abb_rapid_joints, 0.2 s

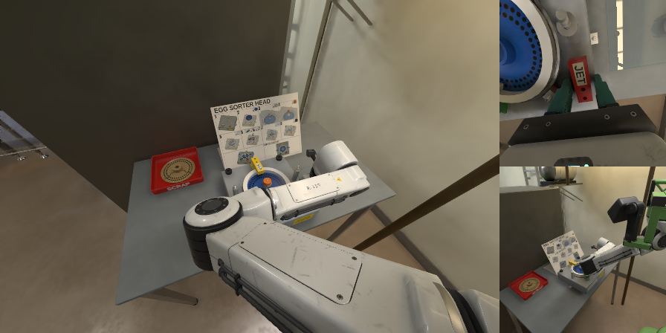R joints -32 66 115 128 134 87 -92, 691 -204 912, 17 -4 -98, -19 -98 0, 42. Torso joints 525. Base. Camera 509 154 1444, 57 -35 -75, -52 -85 0
MoveAbsJ [-31.6,65.6,114.8,127.8,134.3,87.3,-91.8], vmax, fine, tool0;
g_MoveTo 42.2;
Set_torso [525.4];
Set_base [0.0,0.0,0.0];

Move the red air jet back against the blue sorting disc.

MoveAbsJ [-31.5,65.6,114.8,127.5,134.3,87.2,-91.7], vmax, fine, tool0;
g_MoveTo 2.2;
